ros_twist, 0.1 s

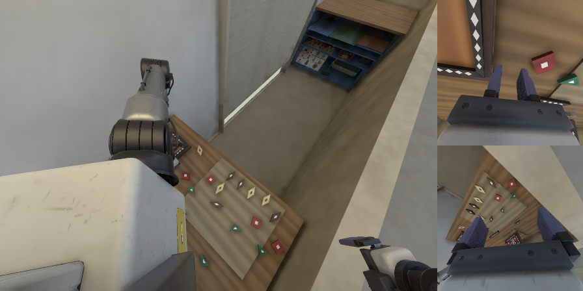R 480 -80 1244, 0 0 -100, 0 -100 0, 94. L -36 391 882, 0 0 -100, 61 -79 0, 30. Base. Camera 170 63 1668, 8 46 -88, 99 -16 0

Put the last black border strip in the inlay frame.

right_twist: {linear: {x: 0.000, y: 0.000, z: 0.000}, angular: {x: 0.00, y: 0.00, z: 0.00}}
right_gripper: {position: 0.094}
left_twist: {linear: {x: -0.012, y: -0.138, z: -0.004}, angular: {x: 0.01, y: 0.01, z: -1.09}}
left_gripper: {position: 0.030}
cmd_vel: {linear: {x: 0.000, y: 0.000}, angular: {z: 0.00}}
